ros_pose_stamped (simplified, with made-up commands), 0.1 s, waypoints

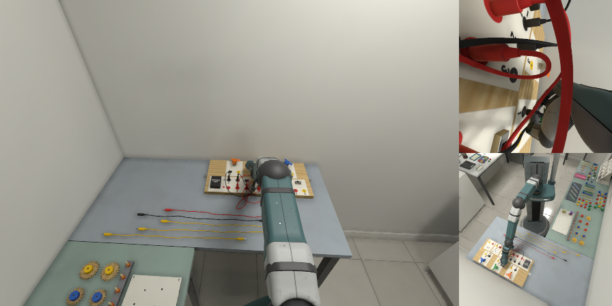R 768 -325 40, 26 -66 -70, 95 32 5, 0, tips 17 36 106, 18 57 109, 7 45 63. Base. Camera 17 142 873, 72 -29 -63, -37 -93 0
pose: {position: {x: 0.7677, y: -0.3253, z: 0.0399}, orientation: {x: 0.546, y: 0.744, z: -0.204, w: 0.326}}
gripper: {position: 0.0001}
thumb: {thumb_x: 0.0167, thumb_y: 0.0357, thumb_z: 0.1062}
index: {index_x: 0.0184, index_y: 0.0568, index_z: 0.1086}
middle: {middle_x: 0.0065, middle_y: 0.0449, middle_z: 0.0628}
base: {forward: 0.0000, left: 0.0000, turn_left: 0.000}

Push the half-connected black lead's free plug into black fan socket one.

pose: {position: {x: 0.7666, y: -0.3250, z: 0.0285}, orientation: {x: 0.541, y: 0.749, z: -0.209, w: 0.320}}
gripper: {position: 0.0014}
thumb: {thumb_x: 0.0211, thumb_y: 0.0625, thumb_z: 0.0863}
index: {index_x: 0.0244, index_y: 0.0316, index_z: 0.0875}
middle: {middle_x: 0.0066, middle_y: 0.0447, middle_z: 0.0633}
